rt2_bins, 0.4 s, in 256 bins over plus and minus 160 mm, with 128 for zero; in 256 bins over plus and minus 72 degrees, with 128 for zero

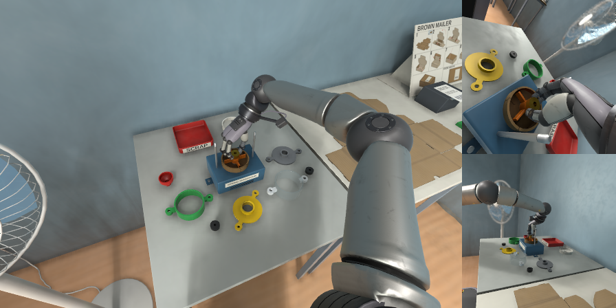R 527 -211 101, 0 -1 -100, -16 99 -1, 19, tips 13 24 104, 20 56 105, 5 55 105, -8 36 47. Base. Head -22 48. Camera 124 -32 580, 62 -26 -74, -38 -92 0

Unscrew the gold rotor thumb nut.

0 128 129 129 128 128 171 240 128 128 128 128 128 128 128 128 128 128 128 128 128 128 128 128 128
